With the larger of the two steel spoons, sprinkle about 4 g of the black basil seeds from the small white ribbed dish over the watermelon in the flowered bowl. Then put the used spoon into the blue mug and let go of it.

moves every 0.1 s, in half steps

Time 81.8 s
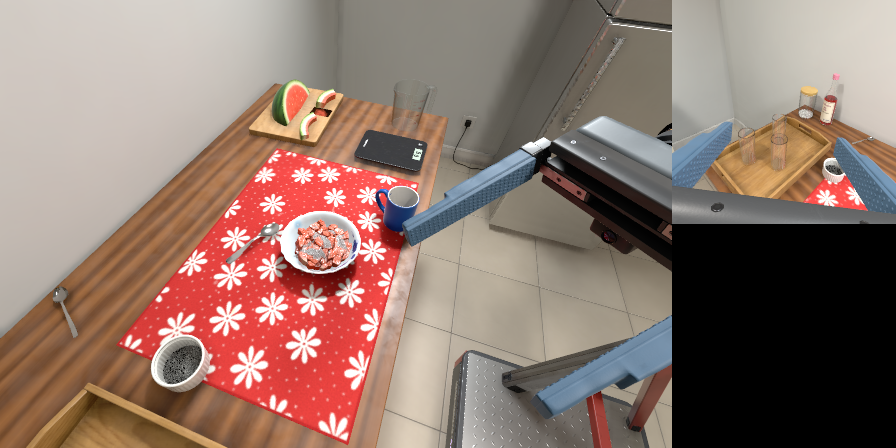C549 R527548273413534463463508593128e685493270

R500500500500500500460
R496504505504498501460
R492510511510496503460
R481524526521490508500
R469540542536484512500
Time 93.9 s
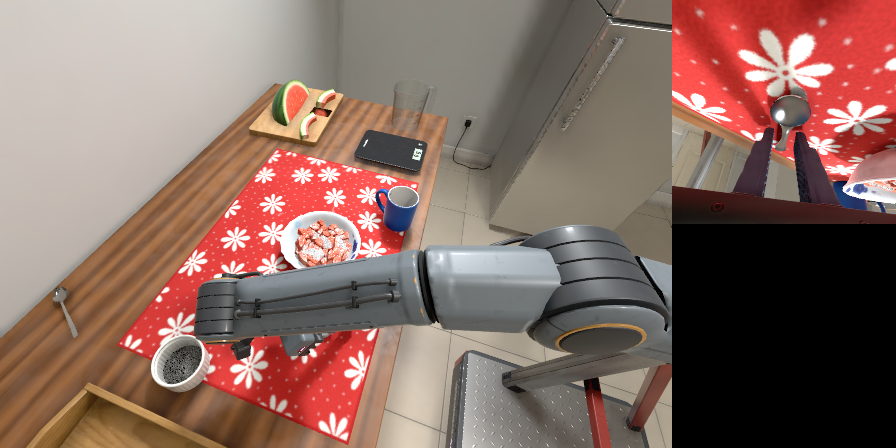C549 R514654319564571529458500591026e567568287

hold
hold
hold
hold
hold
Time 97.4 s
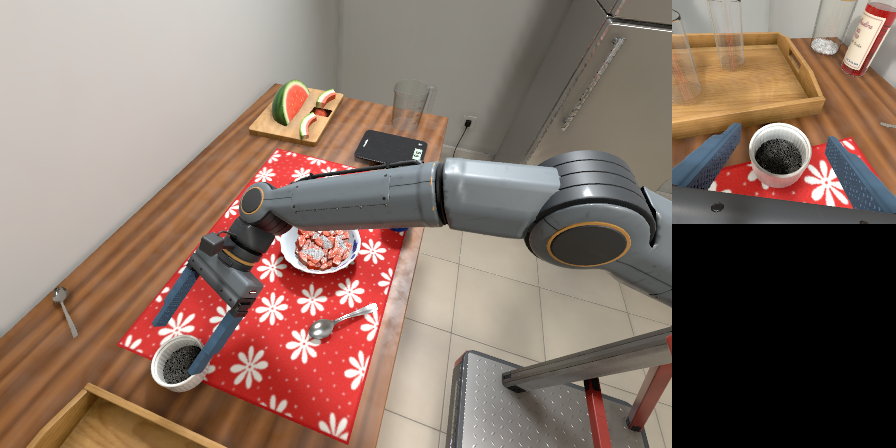C549 R440636297444557440427500568106e573561307

hold
hold
hold
hold
hold
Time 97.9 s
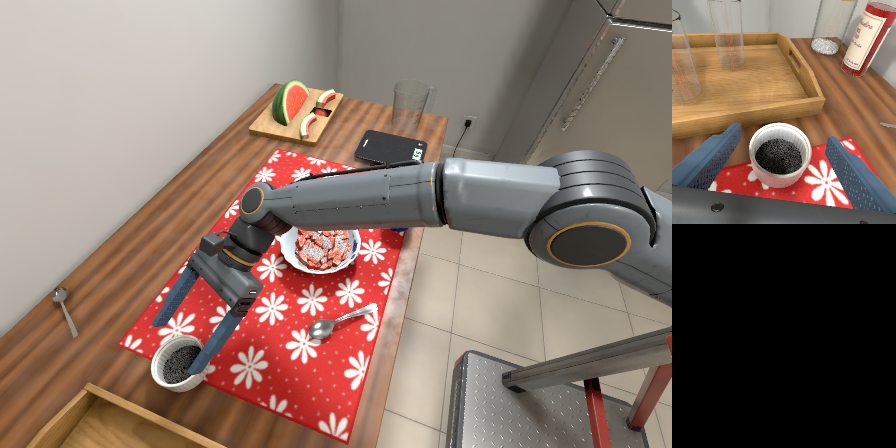C549 R440636297444557440427500568106e573561307

hold
hold
R501514498
R501530498
R498550496
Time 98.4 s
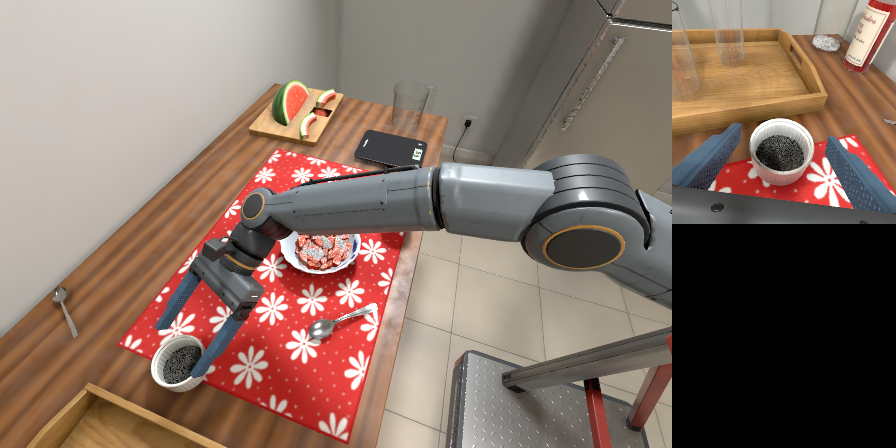C549 R440640296444557440427500568106e573562307

R496556495
R494558491
R493546490
R493534490
R495524494
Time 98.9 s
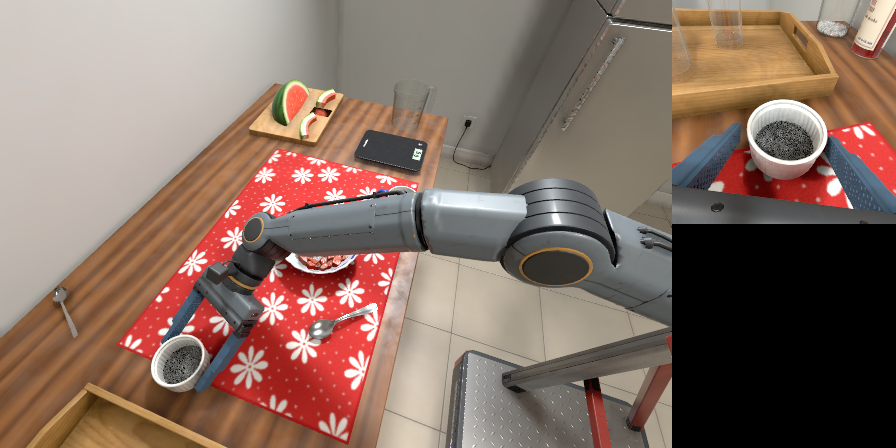C549 R438652294445557440427500568106e570571307

R497512498
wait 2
R500500500500500500460
R500500500500500500460
R500500500500500500460
hold
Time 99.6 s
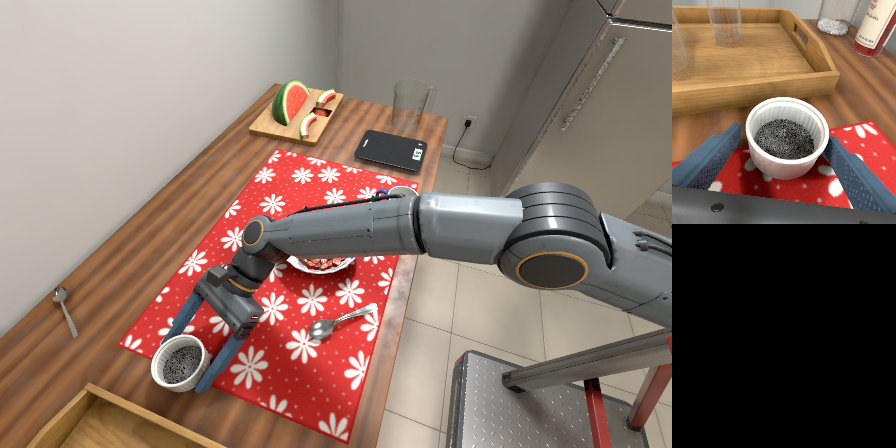C549 R438653294444557440427500568100e570572307

R500500500500500500460
R500500500500500500490
R500500500500500500490
R500500500500500500490
hold
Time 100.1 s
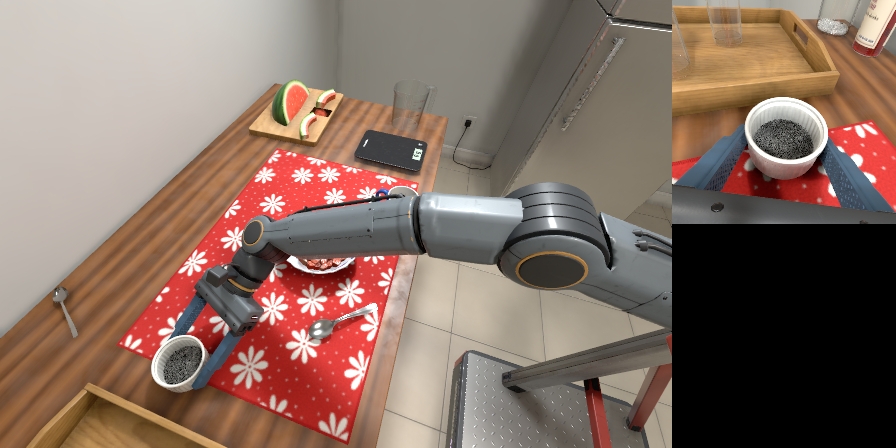C549 R438653294444557440427500568087e570572307

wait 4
R500494500
R502486501501500498500
R508474506505496496500
R517466510510492493500
R535468523515482486500
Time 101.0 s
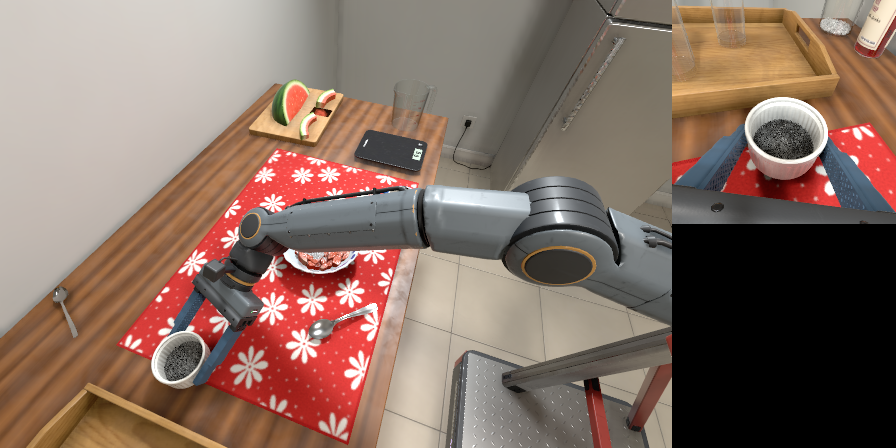C549 R440649295448561441425500566087e571569307

R549476534520474483500
R561484545526466482500
R568488546529462481500
R570492550530462483500
R570490550532460484500
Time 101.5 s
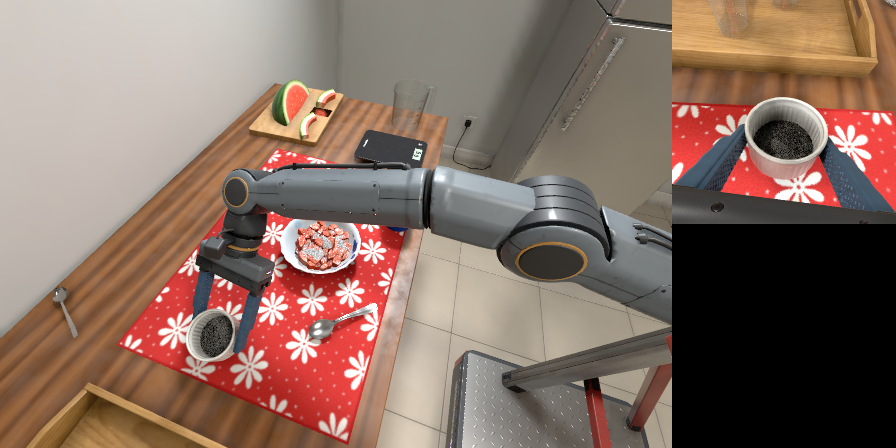C549 R455645306475581446409500542087e571572309

R568488546534460488500
R568492543534460488500
R567488540534460491500
R566490539535460493500
R565486536537460497500
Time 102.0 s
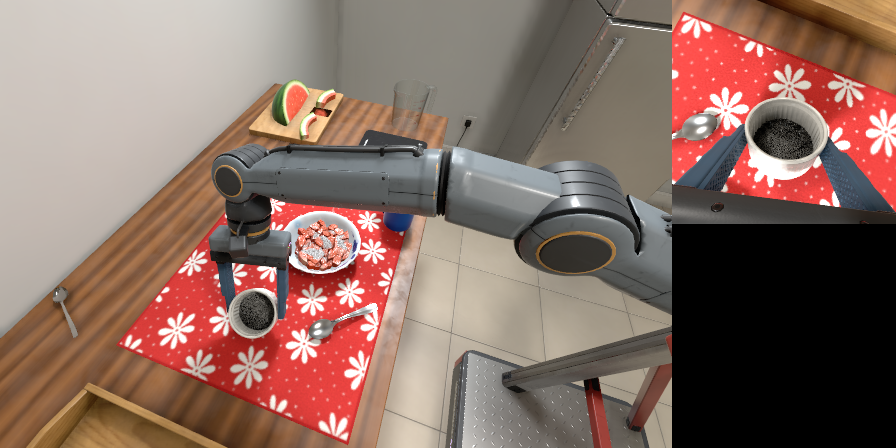C549 R472642317497595469400500508087e573562307

R564488535537460500500
R565488531536460502500
R566488529536460505500
R562490524537462507500
R556490519537468507500
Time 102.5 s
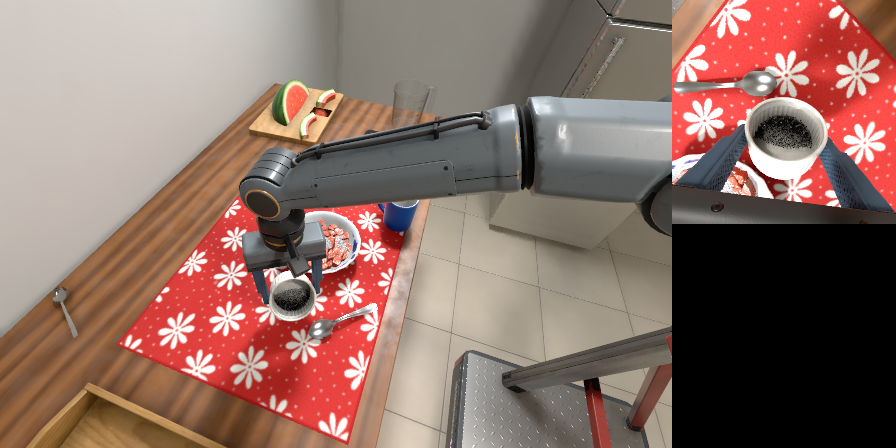C549 R488640325498600501404499473087e585535298

R543496512536476509500
R530500503534484511500
R518504496532492511500
R509506492530496510500
R503506492521498508500
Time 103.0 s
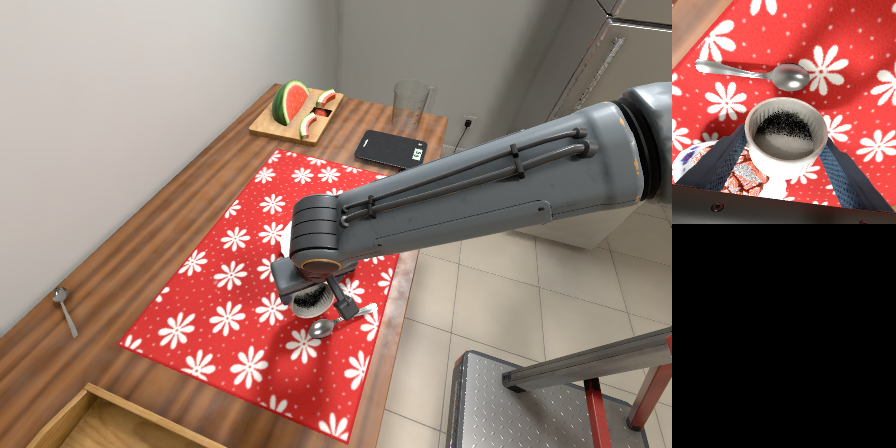C549 R495640327488595529408500461087e594523289

R500504493514500505500
hold
R501498496502500501500
R501498498
hold
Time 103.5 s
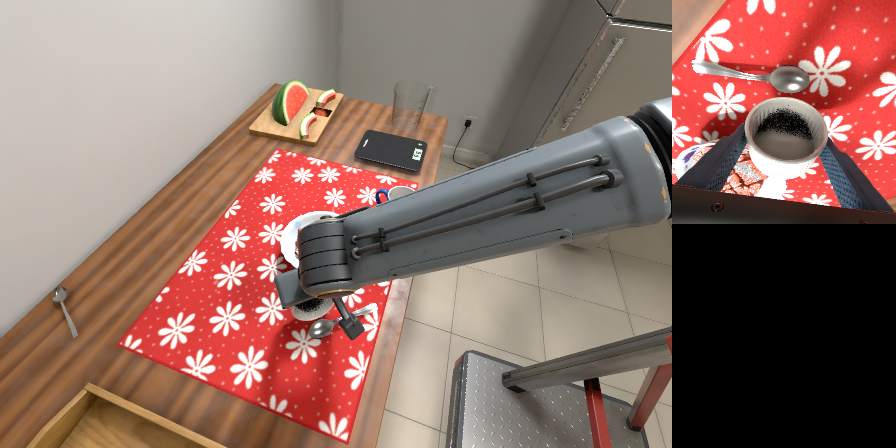C549 R495641325485593535408500461087e594522287

hold
hold
hold
hold
hold
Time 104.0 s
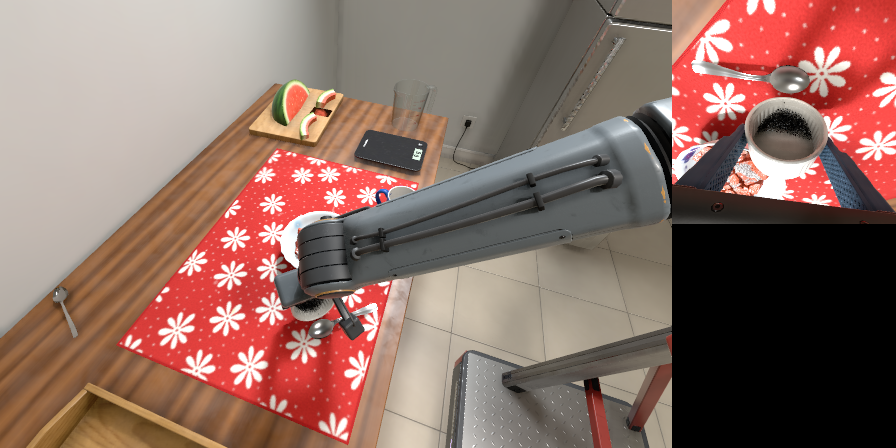C549 R495641325485593534408500461087e594522287

R503500500506500502500
R505500496512500504500
R509502492520500507500
R507502490524500511500
R508500489527500510500
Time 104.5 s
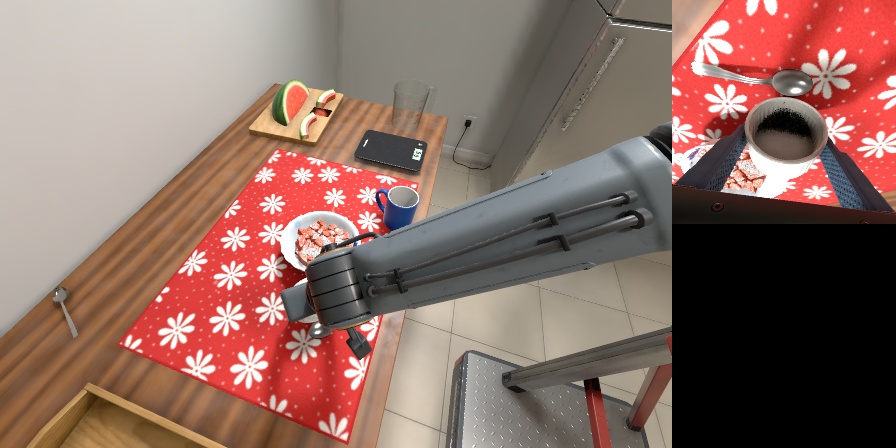C549 R496642324481587546408500461087e595520283

R506494489526500509500
R506494489523500509500
R504494491523500509500
R503494492521500508500
R503494490521500508500
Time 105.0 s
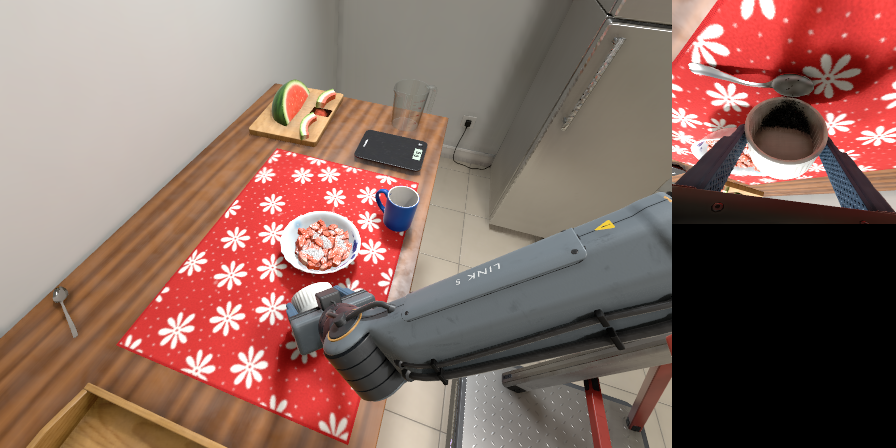C549 R497641322474574563408500461087e595520276

R504494491521500508500
R504494491520500507500
R504496495514500505500
hold
hold
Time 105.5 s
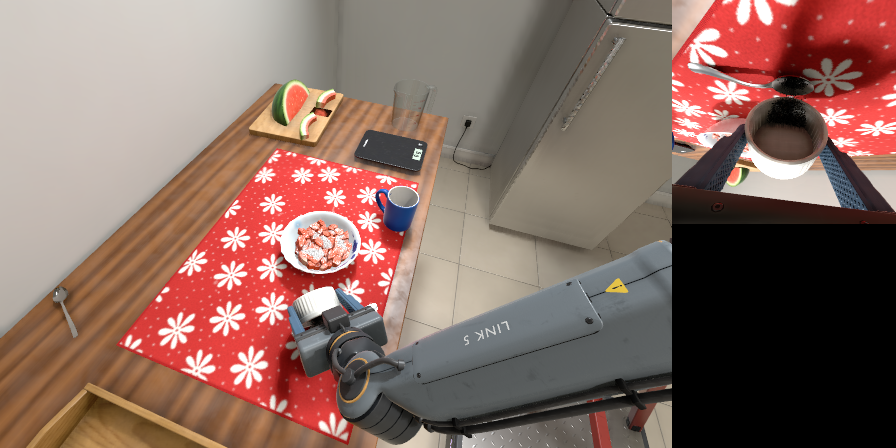C549 R498640320470563572408500461087e594521272

hold
R500498500
hold
hold
hold
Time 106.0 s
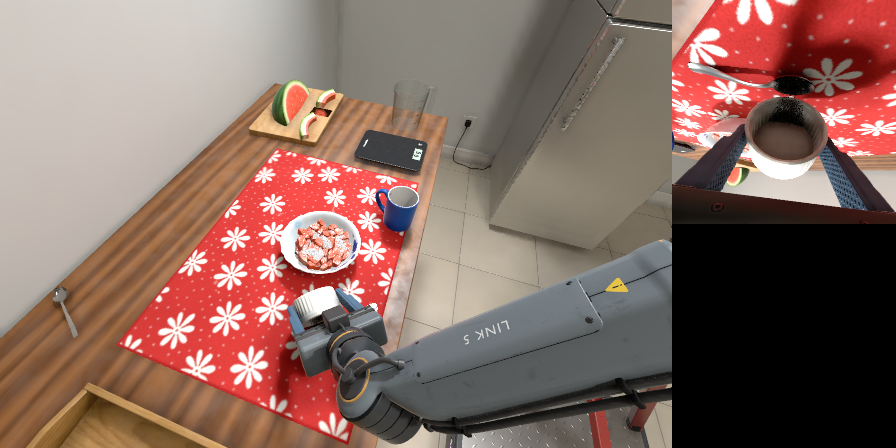C549 R498640320470563571408500461087e594521272

hold
hold
hold
hold
hold
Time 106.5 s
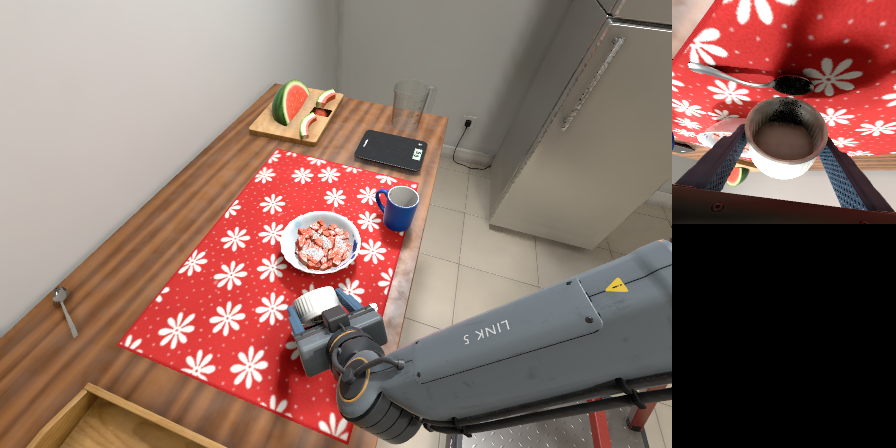C549 R498640320470563571408500461087e594521272

hold
hold
hold
hold
hold
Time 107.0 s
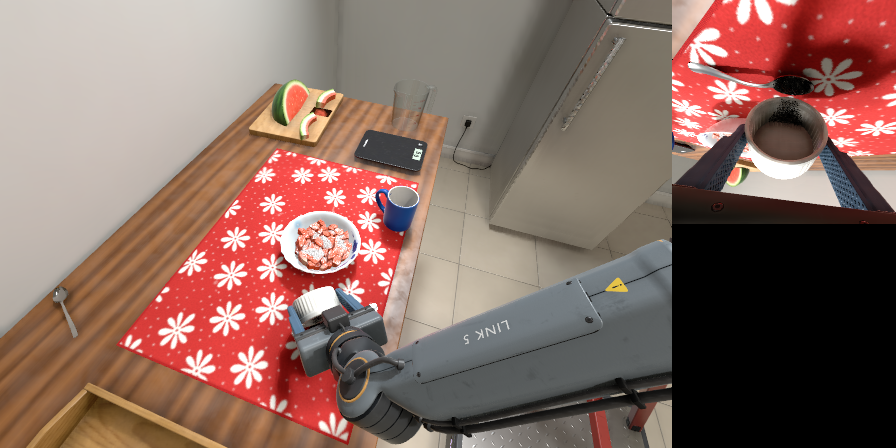C549 R498640320470563571408500461087e594521272

hold
hold
hold
hold
hold
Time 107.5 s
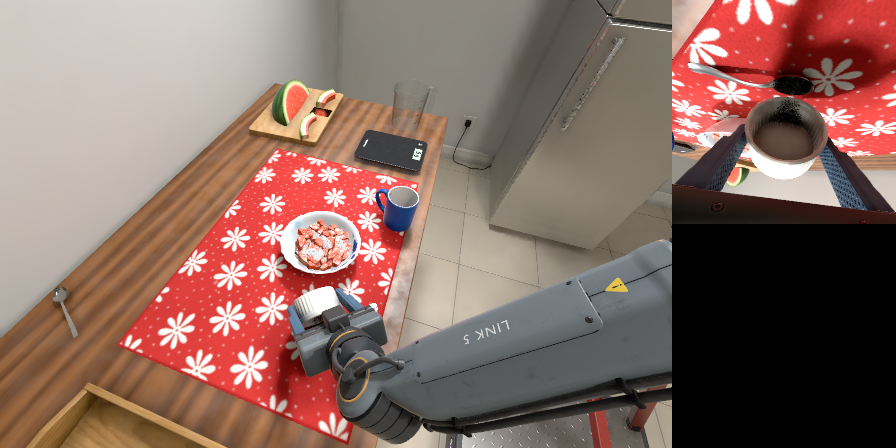C549 R498640320470563571408500461087e594521272

hold
hold
hold
R499500502496500499500
R498502506488500496500
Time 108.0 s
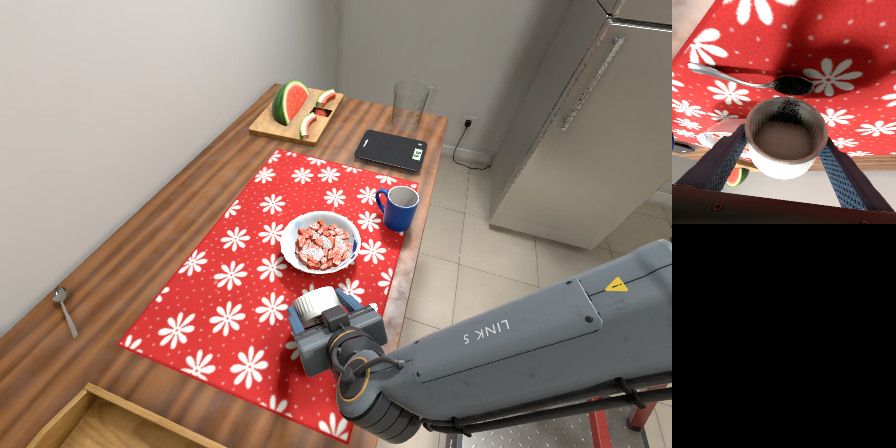C549 R498640320470564571408500461087e594521272

R496502512477500491500
R494504515468500486500
R493504520456500482500
R492502521450500480500
R490496520446502479500
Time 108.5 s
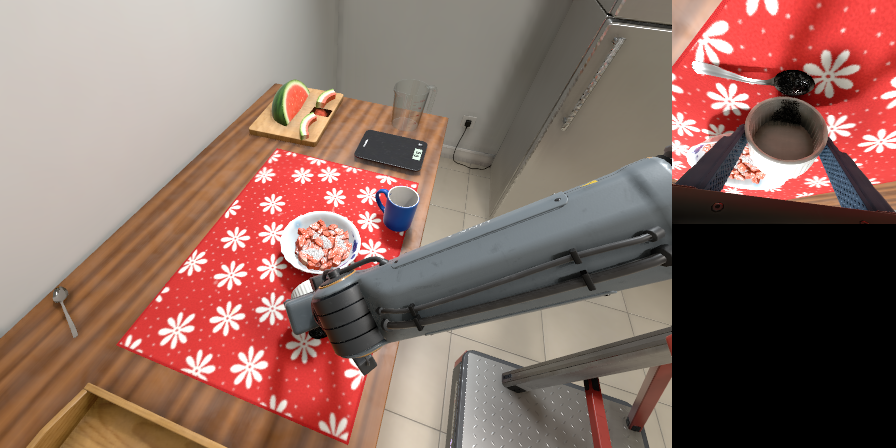C549 R497641325481586547408501462087e596520282

R488492516444502478500
R478492506444508481500
R465494494448516483500
R446500475451528486500
R431506459454536488500
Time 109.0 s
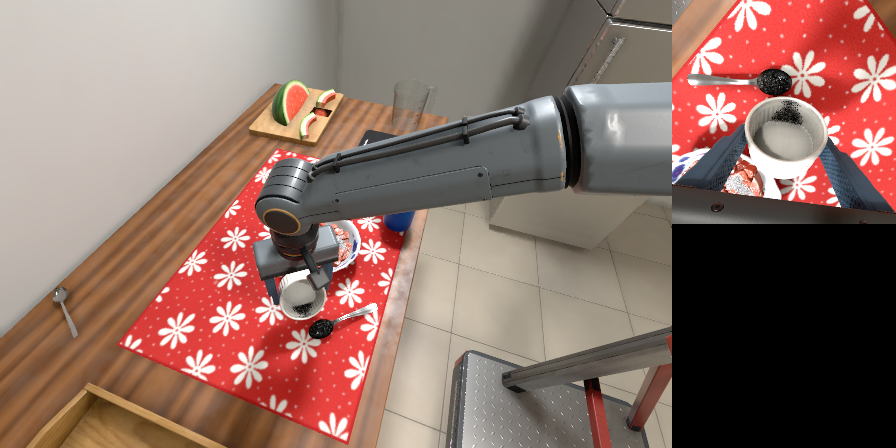C549 R489639325499600503404500473087e586534297

R421512452456542492500
R419512452458546496500
R420512453457548501500
R421514452458546503500
R419514452457548508500
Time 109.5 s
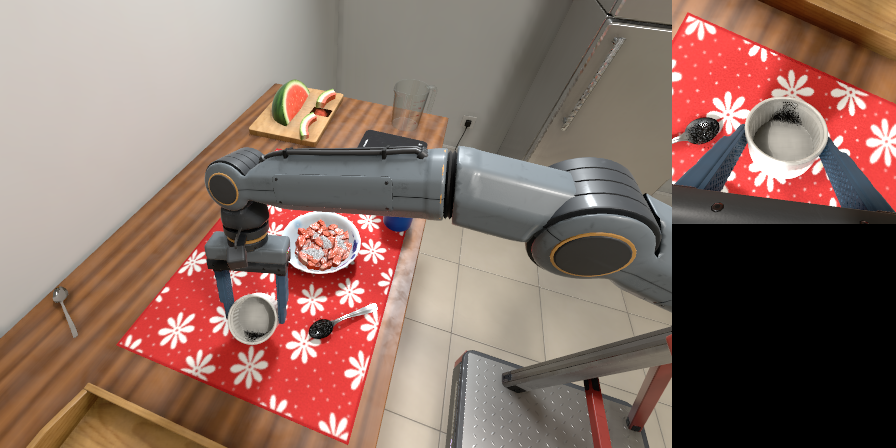C549 R469642312496594466401499512087e572564305

R419512452458548509500
R419510455458548513500
R420514453458546516500
R422512454460546520500
R423514456464546521500
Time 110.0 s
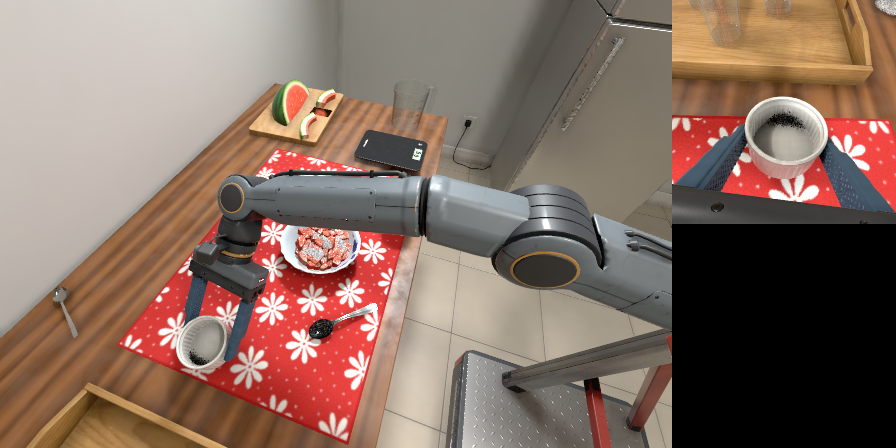C549 R448645300466574442413500550087e570573308

R439518465472540521500
R457528473477530518500
R478530486486516512500
R492530494494506505500
R498520496496502502500
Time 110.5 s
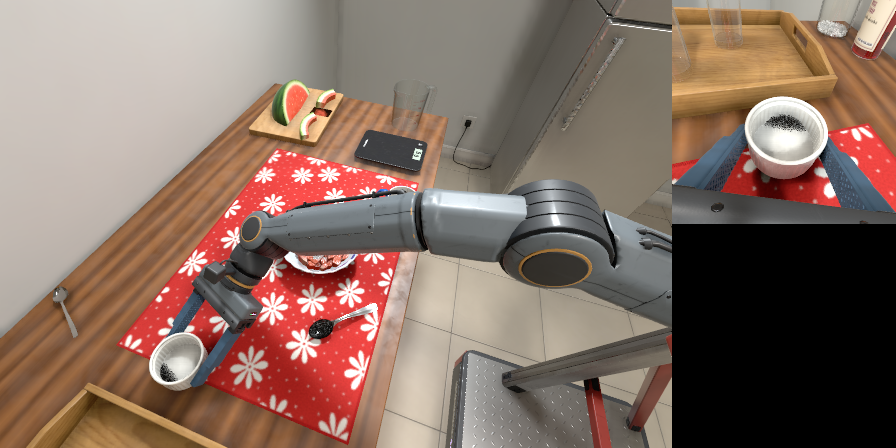C549 R438651294445558440426499568087e570571307

R500512497497500500517
hold
hold
hold
hold
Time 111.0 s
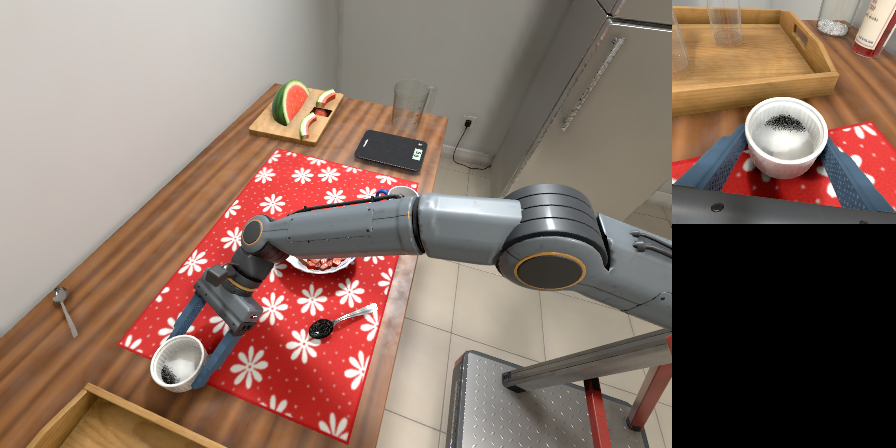C549 R438653294445557440426500568098e570573307

hold
hold
hold
hold
hold
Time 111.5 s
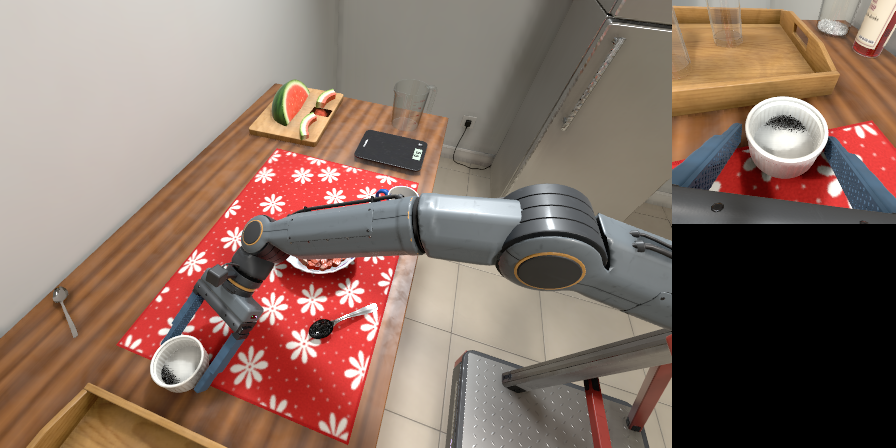C549 R438653294445557439426500568104e570573307

hold
hold
R502492501
R503480502
R506460505
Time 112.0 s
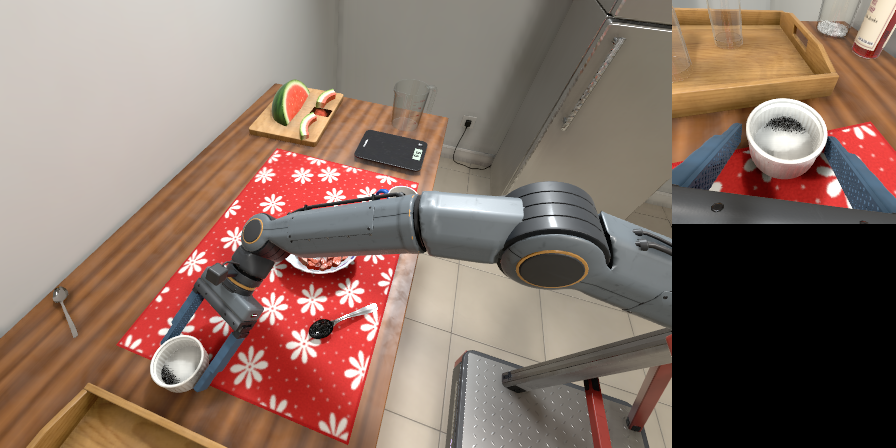C549 R438651294445557439426500568104e570571307

R510446507500502500500
R523438512
R540444517501504498460
R564460525502508497460
R584480528504512495460
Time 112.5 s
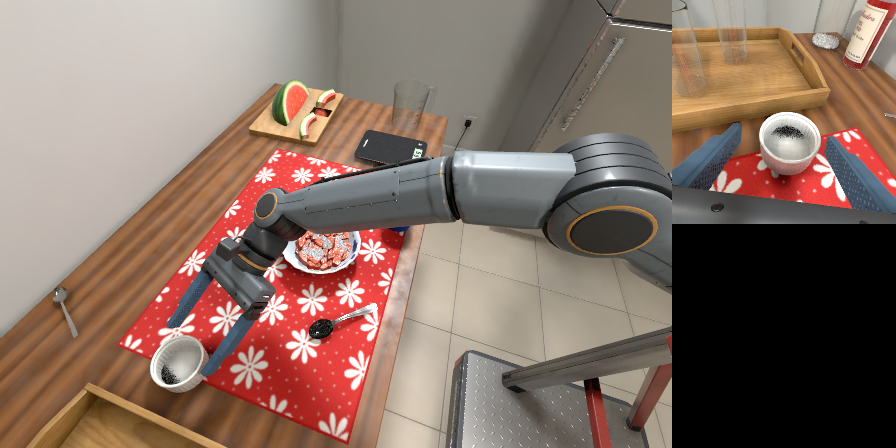C549 R446638298442558442429500570104e577553307

R603498532504516495500
R616508531504518495500
R622514533505518494460
R621516535505516494464
R621514535503516492500
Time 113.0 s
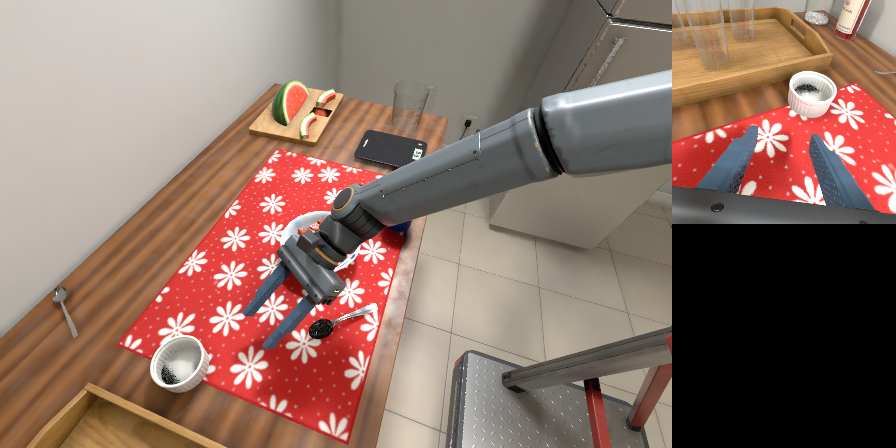C549 R475640307436561454441499581064e594528308

R621516535503516492500
R619516534503516492500
R617516534503518492500
R605512530502516494500
R588512526504512495500
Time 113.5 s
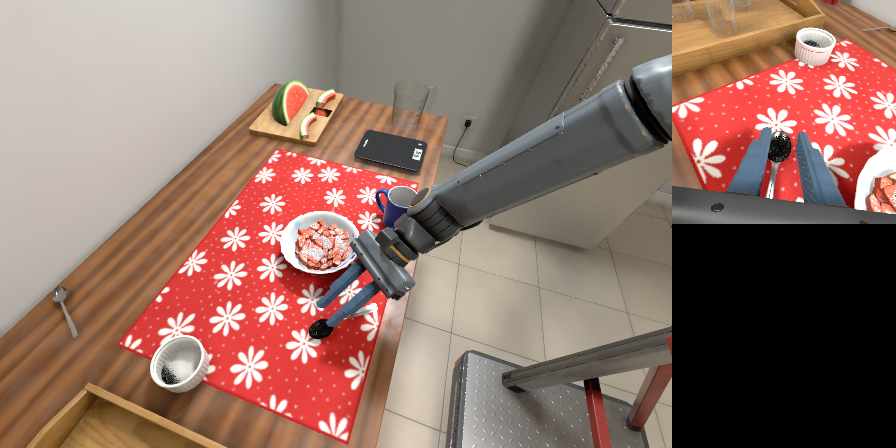C549 R506643316433565466455500589032e610515308

R561510518502508497500
R536506512501504496500
R515504506500502497500
hold
R500500500
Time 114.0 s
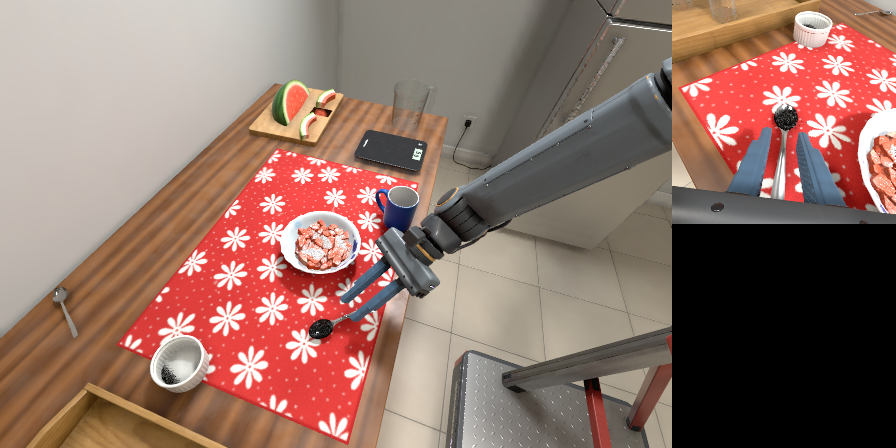C549 R515645319432567469458500591032e614512309

hold
R500500500
R499512502
R497524500
R497534500500498500500
R500536500
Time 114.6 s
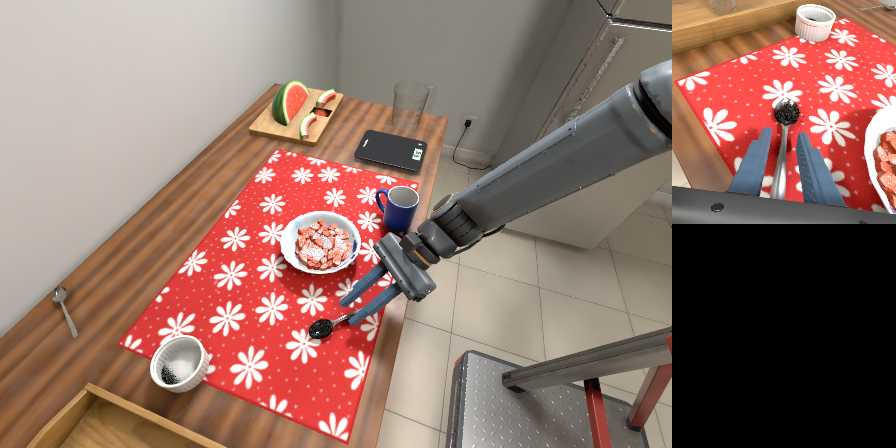C549 R514650319433567468458500591032e612514310

R502530501
R500518500
R500508500
hold
hold
R500498500500500500497
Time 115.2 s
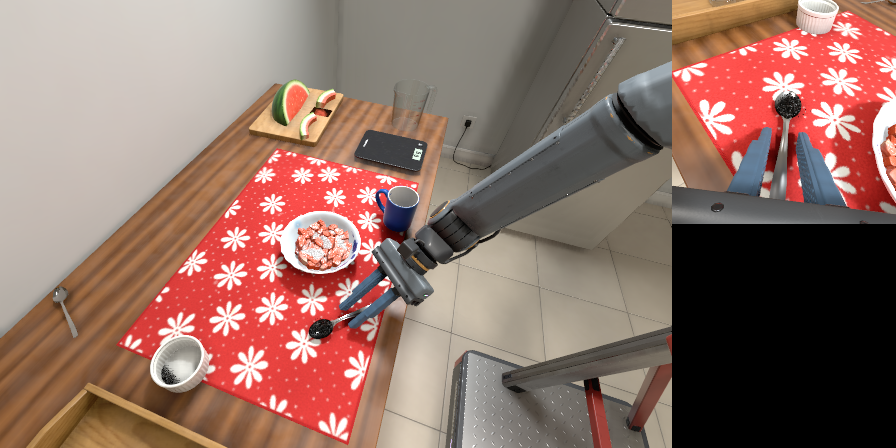C549 R515654319433567468458500591032e609517312

R500498500500500500496
R500500500
hold
hold
R500500500500500500497
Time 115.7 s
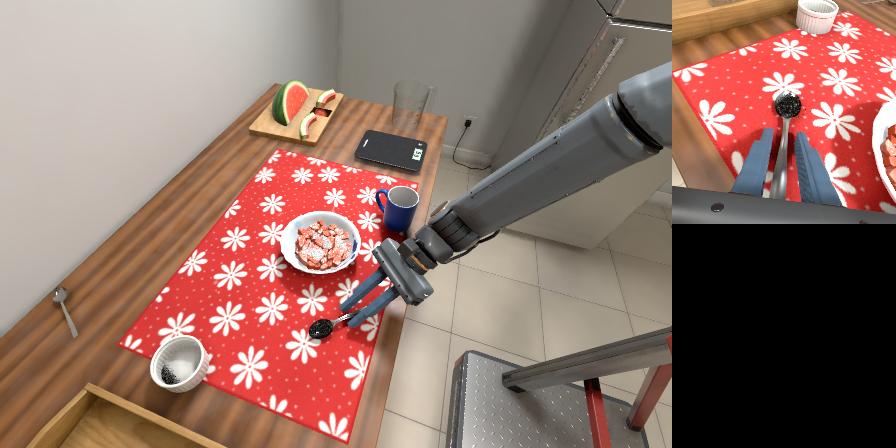C549 R515654319433567468458500591028e609517312

hold
R500500500500500500497
hold
R500500500500500500497
hold
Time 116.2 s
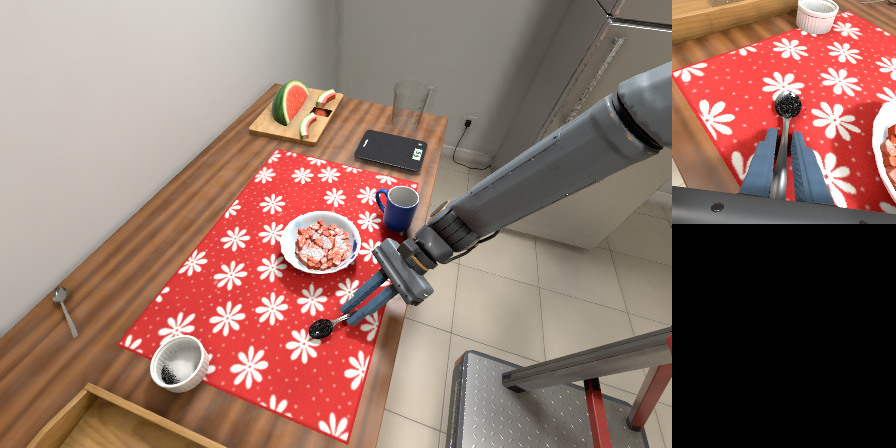C549 R514654319433567468458500591019e609517312

R500500500500500500497
hold
R500498500500500500497
hold
R500500500500500500497
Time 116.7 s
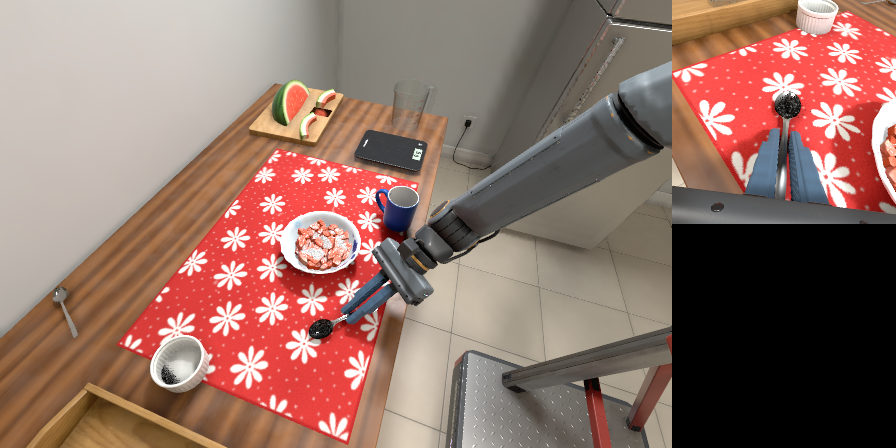C549 R514653319433567468458500591013e609517312

hold
R500500500500500500497
hold
hold
hold
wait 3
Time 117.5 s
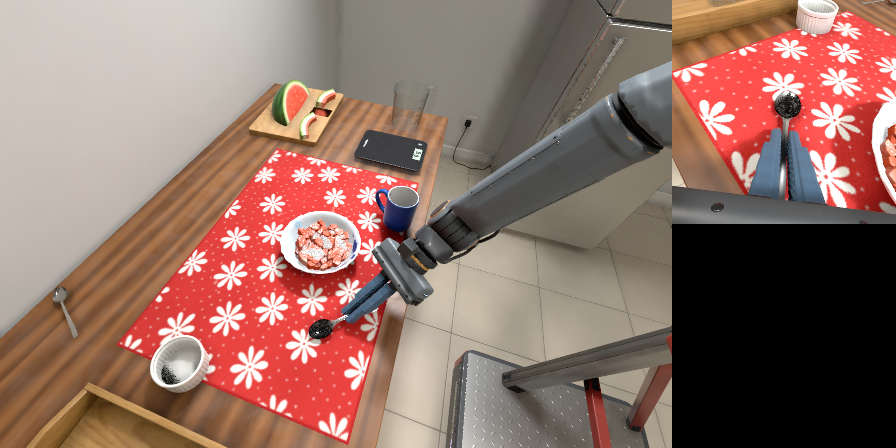C549 R514654319433567468458500591009e609517312

R500496500
R500488500
R502476501
R501466506
R501454518
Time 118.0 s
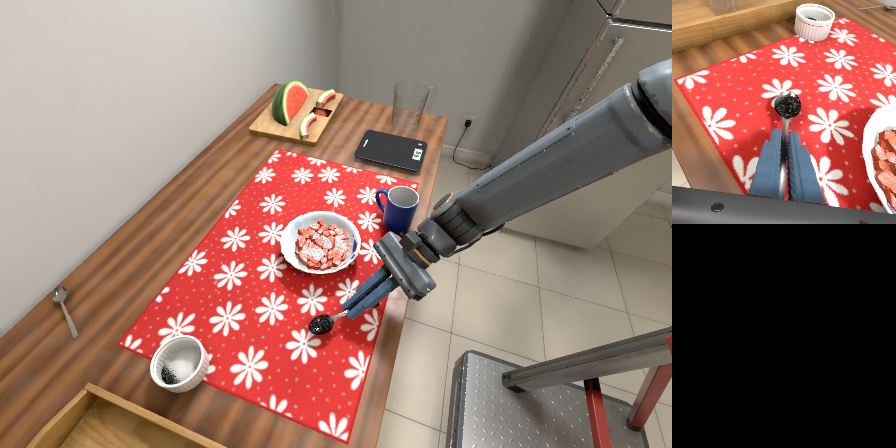C549 R515648320433567469458500591009e612514311

R503446532501500498500
R507446550
R508450566501500498500
R509458579500500497500
R510464587501500496500
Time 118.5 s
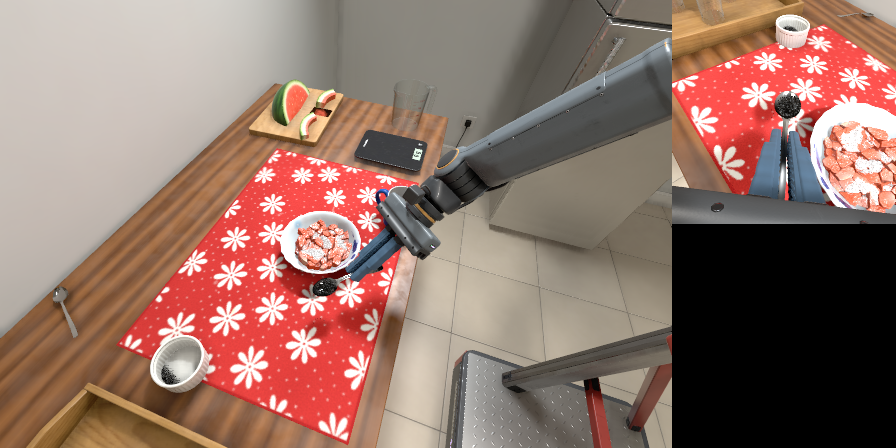C549 R517635336434568469458500591009e619510312

R510478590
R510484590502500497500
R509492589505500494500
R509496582506500489500
R507500568506500485500
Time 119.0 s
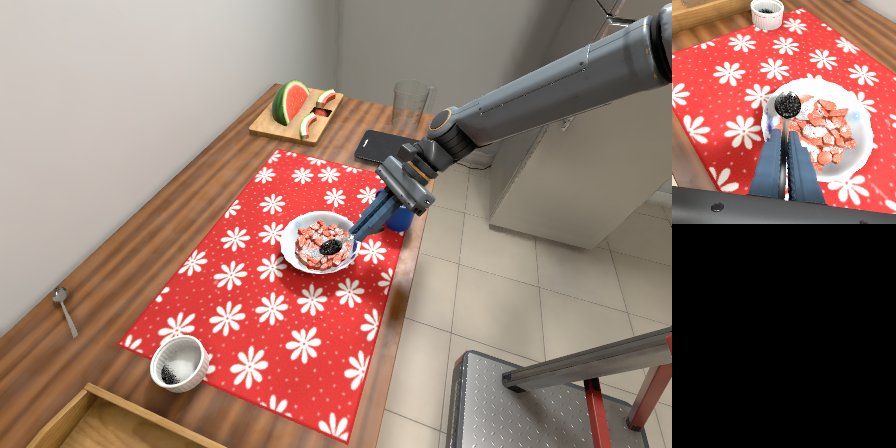C549 R519633358439574471457501590009e621514321

R505496554508500483500
R501496536508500486500
R501498523506500492500
hold
R500498503501502498500
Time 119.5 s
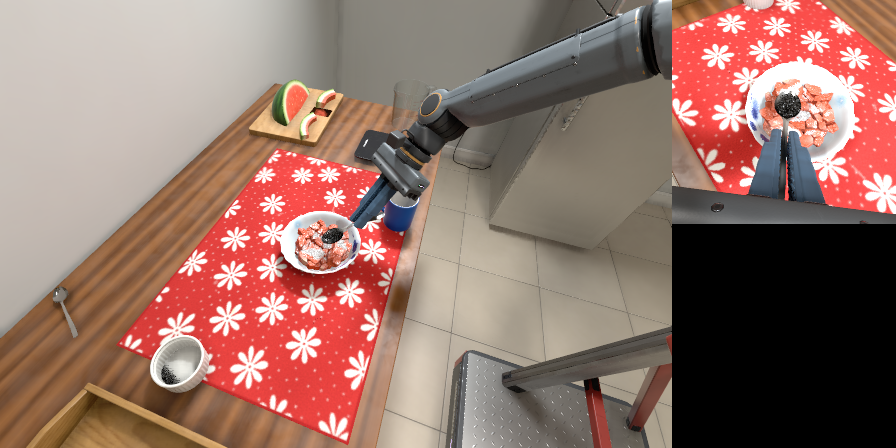C549 R520632365445580474457500590009e619516323

hold
hold
hold
hold
hold
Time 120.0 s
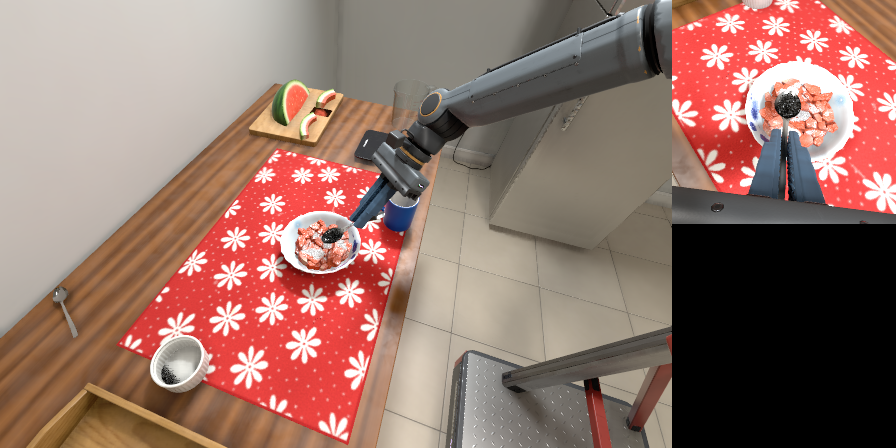C549 R520632365446580475458500591009e620515322

hold
R501498498502500497500
R502494497504500491500
R504490495507498480500
R505486496510498473500
